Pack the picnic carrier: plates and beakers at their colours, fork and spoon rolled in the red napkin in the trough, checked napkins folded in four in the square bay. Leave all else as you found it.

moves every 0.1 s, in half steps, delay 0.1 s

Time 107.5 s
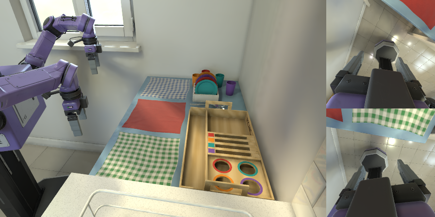C532 R420619406500600500515500401094e381557332 L414597497500600500515500401094e350554550

hold
R500496500 L500496500
R500484500e500484500 L500484500e500484500
R500466500e500466500 L500468500e500466500
R500448500e500450500 L500448500e500450500
R498436500e498442502 L498436500e498440498
R500434500e498440502 L498434500e498440496
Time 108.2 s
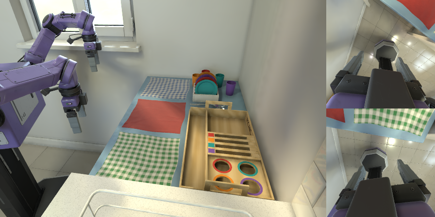C532 R420615406500600500515500401094e380553332 L414593497500600500515500401094e350549550

R500438500e498442502 L500438500e498442498
R500442500e498444500 L500442500e500444498
R500448500e500446500 L500446500e500446500
R500446500e500446500 L500444500e500446500
R500446500e500446500 L500446500e500446500
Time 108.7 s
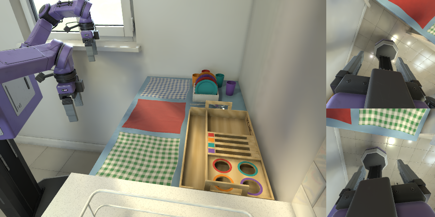C532 R420602406500600500515500401094e380541332 L414580497500600500515500401094e350537549

R500448500e500446500 L500448500e500446500
R500456500e502450498 L500456500e502450504
R500470500e504462498 L500470500e502462504
hold
hold
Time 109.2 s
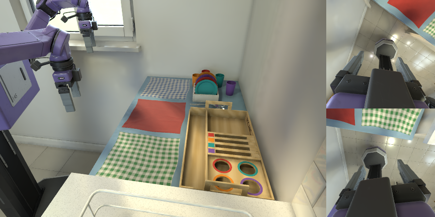C532 R420592406500600500515500401094e381530332 L414570497500600500515500401094e350526550

hold
hold
B503500500
B513500500
B525500500
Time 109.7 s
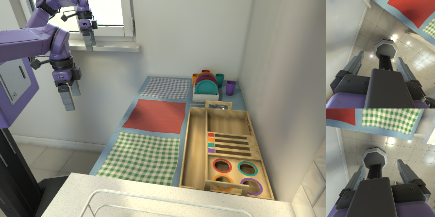C532 R421591406501600500515500401094e382530332 L415569497500600500515500401094e352526550

B538500500
B548500500
B557500500
B563500501
R500500500 B567500501
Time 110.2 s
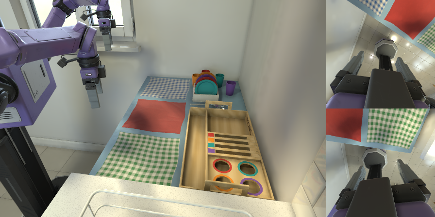C532 R443592410500600500515500401094e401530335 L438570500500600500515500401094e371526553

B567500501
B565500500
B560500500
B553500500
B543500500
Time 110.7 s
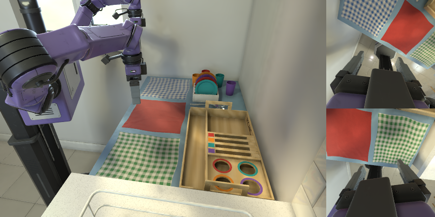C532 R480592416500600500516500401094e440530342 L474570506500600500516500401094e409526559

B532500500
B520500500
B509500498
B506500489
B512500474
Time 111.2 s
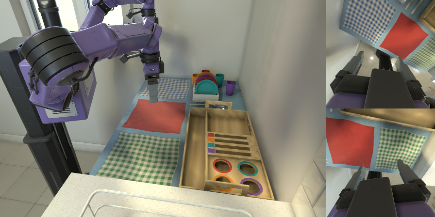C532 R489592417500600500515500401094e449530343 L484570507500600500515500401094e419526560

R500500498 B522499458
L512504497 B529499444
R510504496 B534498435
R502502496 B537498429
L496498496 B538497427
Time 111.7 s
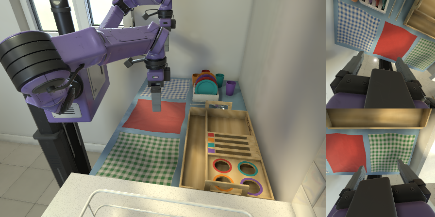C532 R495592400500600500497500400094e444530335 L507570490500600500497500400094e448526555

B536498430
B532498438
B527498449
B520499461
L494498504 B512499479
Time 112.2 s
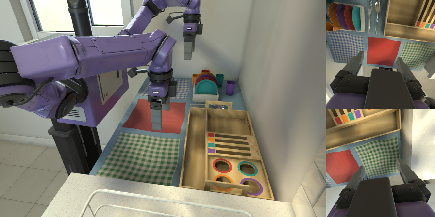C532 R498592376500600500474500404094e432530325 L531570460500600500474500404094e493526535

R496496504
R498496506 L496498508
L498498506
hold
hold
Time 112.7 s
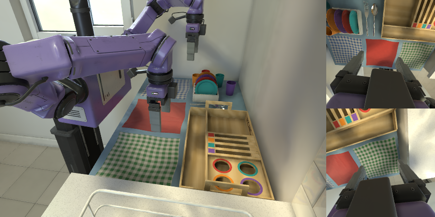C532 R498591375500600500473500404094e432530324 L531570460500600500473500404094e495526534

hold
hold
hold
hold
hold
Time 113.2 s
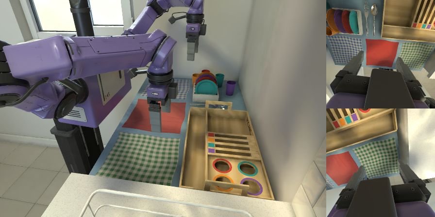C532 R498591375500600500473500404094e432530324 L531570460500600500473500404094e495526534

L506512510500498496495 B500500500
L513526527498498494484
L524546549497496488500
L531562566495496484489
L536572574495494482500
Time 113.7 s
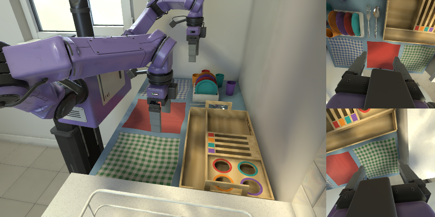C532 R498592375500600500473500404094e432530324 L534574464504600499474500403067e495529538

L538576576497494480490e488580576
L538576576497492480500
L538576576497492480489
L538574578495492480500
L538574578495494480489
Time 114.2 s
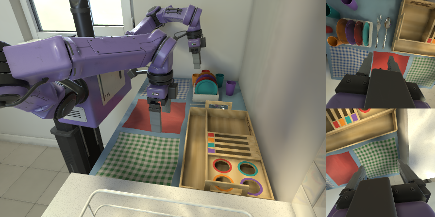C532 R498592375500600500473500404094e432530324 L541590480518598496479500402046e492544553

L538574580497494480500
L536574576497494480495
L533564566499494484500
L526550551499494486500
L514530533
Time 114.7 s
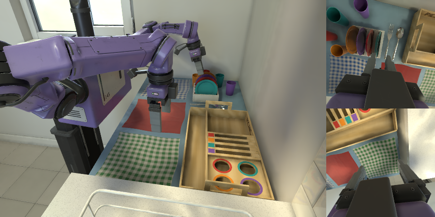C532 R498591375500600500473500404094e432530324 L549604495531595494483500401030e484564564

hold
L502504504
L500500500500500500500
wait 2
L502508498500500500495
L504518496500500500489
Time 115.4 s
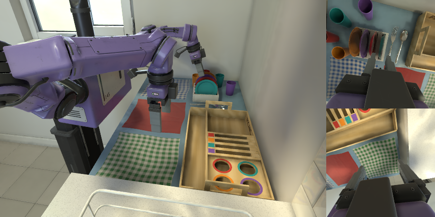C532 R498592375500600500473500404094e432530324 L550607498534594495484500401030e481569566

L508532494
L510538494
L510538494
L508532496
L506522496
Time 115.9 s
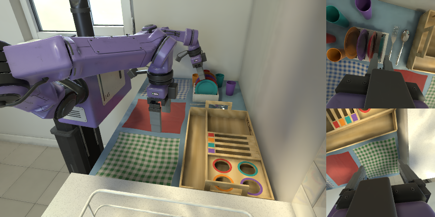C532 R498592375500600500473500404094e432530324 L552614497534594495484500401019e482569566

L504516498
L504510498
hold
hold
hold
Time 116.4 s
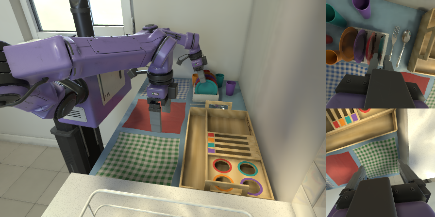C532 R498592375500600500473500404094e432530324 L553617496534594495484500401019e483569565

hold
L500498500500500500492
hold
L500500500500500500495
hold
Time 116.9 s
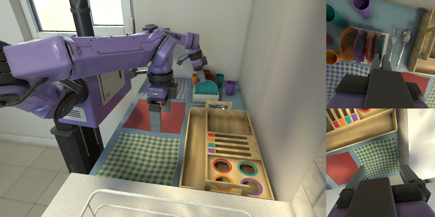C532 R498592375500600500473500404094e432530324 L553616496534594495484500401005e483569565

L500500500500500500497
hold
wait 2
L500490500
L500478500
L500460500
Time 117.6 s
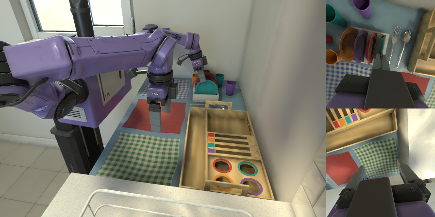C532 R498592375500600500473500404094e432530324 L553616497534594495484501401005e483568565

L500446500
L502434498
L504426492
L511418485
L513414479
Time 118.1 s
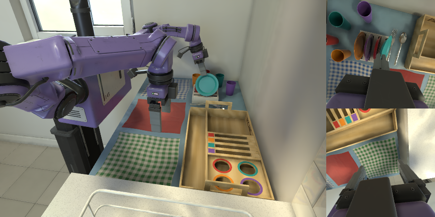C532 R498591375500600500473500404094e432530324 L553606496534594495484500401003e484565565

L515420479
L511434483
L507460488
L504480494
L502494498
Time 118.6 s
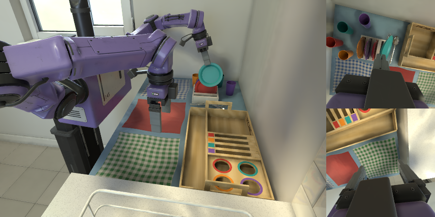C532 R498592375500600500473500404094e432530324 L556591493534594495484500401003e487555561

hold
hold
B500500499
B500500489
B500500472
R498500498 B500500456
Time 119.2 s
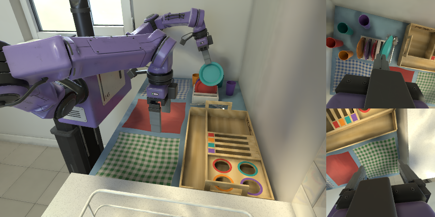C532 R498591375500600500472500404094e431530324 L556590491534594494483500401003e488555560

L500498494 B500500452
B500500462
B500500480
L500500506
R504498506
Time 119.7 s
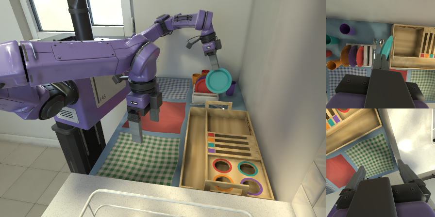C532 R487592364500600500459500409094e414530324 L561590472533594490470501404003e503554550

hold
hold
hold
hold
hold
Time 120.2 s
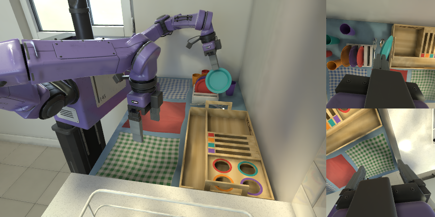C532 R488591365500600500459500409094e415530324 L561590473533594490470500404003e503555550

R496498498 L499502482502498498500
R490496492 L498502460504496494500
R483496485 L495504428508492490500
R479494479 L493504404511488486500
R475494477e471520485 L491504389513486483500e541408394
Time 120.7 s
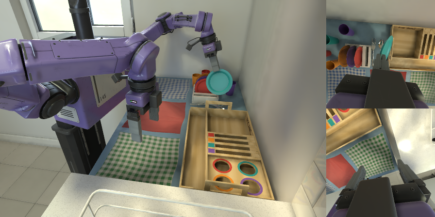C532 R487591364500600500459500409094e413530323 L561591468535593493473503404003e505550546

R473492477e471526483 L490506383515486483500e540410378
R473492477e473532481 L490506381513486483500e535420364
R473492477e473532481 L490506381513486483500e527428353
R475492477e473532481 L490506379513486483500e517438347
R473492477e475532483 L490506379513486481500e510450340
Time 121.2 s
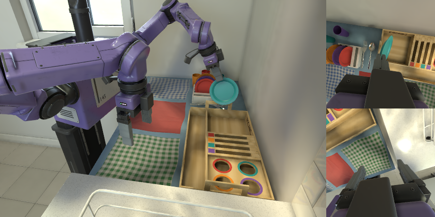C532 R482589359500600500459500409094e407536320 L560592445545589507484516403003e513532521

R473492477e475532485 L490506381513486481500e500464338
R473492477e475534485 L490504381513486483500e492478337
R475492477e475534487 L490504381513486483500e482492339
R475492477e477534487 L490504381513486483500e476506339
R473492477e477534489 L490508381513486481500e468520340
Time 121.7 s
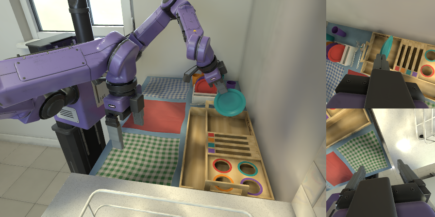C532 R476588354500600500459500409094e401544316 L558593419555581523498528404003e512524482

R475492477e476532491 L490512385513486483500e463532348
R481494483e484522493 L489520399509490486500e468542374
L488524415e477544405
L489532431e485544429
L491536441e489542441
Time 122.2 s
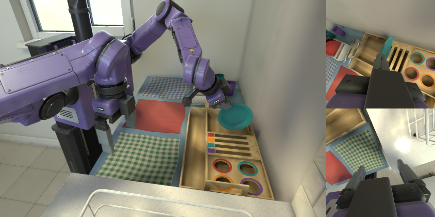C532 R472587350500600500459500409094e398548315 L556596399560573533508535407003e507530460

L490534451e492538452
L492526460
L495516476
hold
L500502498
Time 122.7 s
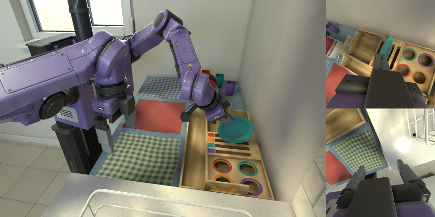C532 R472587350500600500459500409094e398548315 L554602389560573533508535407003e505538450

hold
hold
hold
L500506500
L500512500
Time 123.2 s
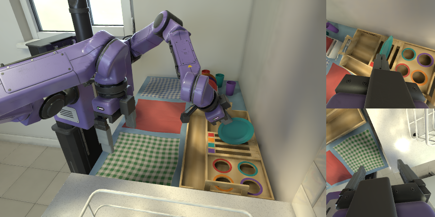C532 R472586350500600500459500409094e398548315 L554603389560573532508535407003e505538450

L500522500502500500500
L500530498
L500534498
L500536498500502500500
L500534500
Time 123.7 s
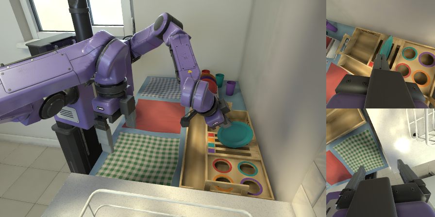C532 R472586350500600500459500409094e398548315 L554607388560573533508536407003e505540448

L500534500
L500532500e508518496
L500532500
L500528500
L500522500
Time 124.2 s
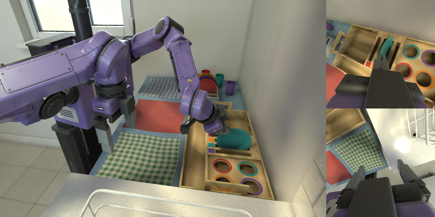C532 R472586350500600500459500409094e398548315 L554614388560573533508535407003e506543447

hold
hold
hold
hold
L500500500500500500513
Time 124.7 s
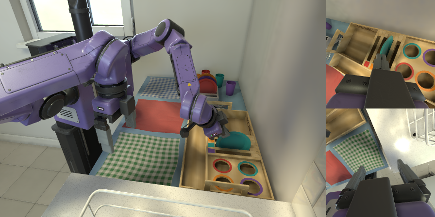C532 R472586350500600500459500409094e398548315 L554617388560573532508535407003e506545447

hold
hold
hold
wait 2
L496488500
L490476498
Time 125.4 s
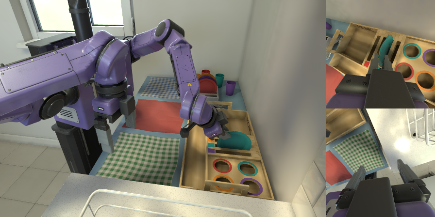C532 R472586350500600500459500409094e398548315 L554617388560573533508535407016e506545446

L484456493
L480444497
L487440523e499458528
L495446556e511444555
L510456591e522438581
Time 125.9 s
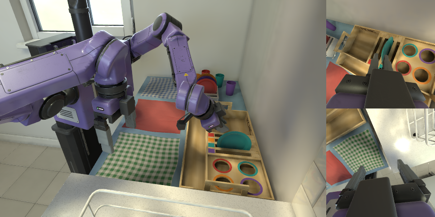C532 R472587350500600500459500409094e398548315 L551607390560573532507535407016e505537450

L517466611e523436595
L520472621e521442603
L520474623e519448607
L518478625e515456611
L516482627502498502500e511464613
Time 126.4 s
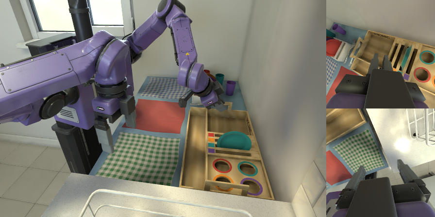C532 R472586350500600500459500409094e398548315 L554601411561573532507535407016e509527467

L512490629502498510500e512474619
L506496630503498518500e512486625
L502504630503500524500e512498629
L496508630503500528500e508508631
L494512630503500528500e504518630
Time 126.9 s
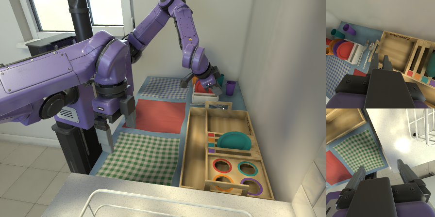C532 R472587350500600500459500409094e398548315 L556599440552579532503536407016e511522497

L494512630503500528500e498524630
L494514630503500528500e490532628
L494512630505500530500e484540625
L492512630505500530500e478548621
L492512630505500530500e472554617
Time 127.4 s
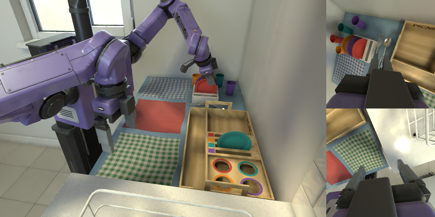C532 R472587350500600500459500409094e398548315 L555601466536587533495537407016e509529524

L494512630503500528500e467560611
L494514626503502528500e467572605
L499520612503502522500e473584593
L501524594e482596577
L505526572504500508500e487588557
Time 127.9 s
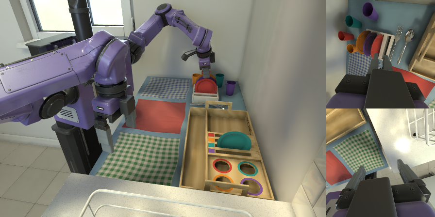C532 R472586350500600500459500409094e398548315 L554604488522592533488536408016e504541542

L505522552e490570540
L504514532
L503508516502498500500
hold
hold
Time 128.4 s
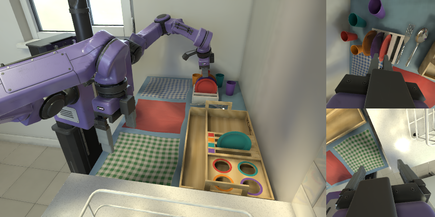C532 R472586350500600500459500409094e398548315 L555607497520592534487537408016e502554550

L500500500
hold
L500502502
L500508504
L502518506e502526508
L502526510498498500500e502538510
L503530512
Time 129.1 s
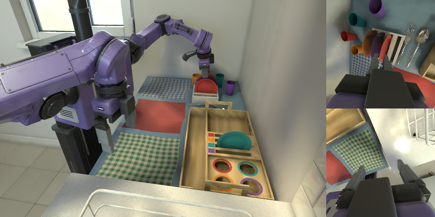C532 R472586350500600500459500409094e398548315 L555608497519592535487537408016e502555551

L503528514
L504524510
L502520508
L502514504
hold
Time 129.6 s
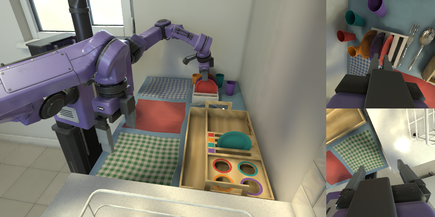C532 R472586350500600500459500409094e398548315 L555614499519592534488537408016e501561552

hold
hold
hold
L500500500500500500493
hold
L500500500500500500497
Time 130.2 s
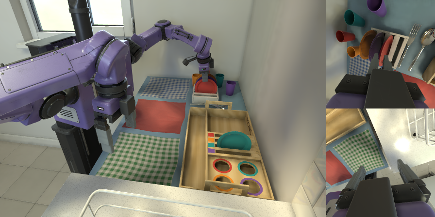C532 R472586350500600500459500409094e398548315 L555615500519592534488537408008e501561553

hold
L500498500500500500497
hold
hold
hold
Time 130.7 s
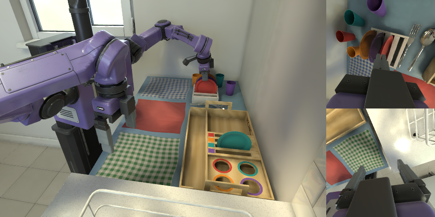C532 R472586350500600500459500409094e398548315 L556615500519592534488536408003e501561553

L500490500
L500478502
L500460502
L502446502
L502436498
L506428494e505472488
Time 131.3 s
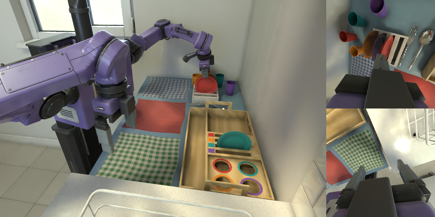C532 R472586350500600500459500409094e398548315 L556610500519592534488536408003e501560553

L511418486e509460480
L513412481e511450475
L513420479
L511436481
L507462488
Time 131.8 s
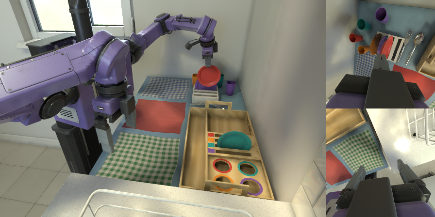C532 R472586350500600500459500409094e398548315 L558593497519592534488537408003e502552549

L504480494
hold
hold
hold
hold
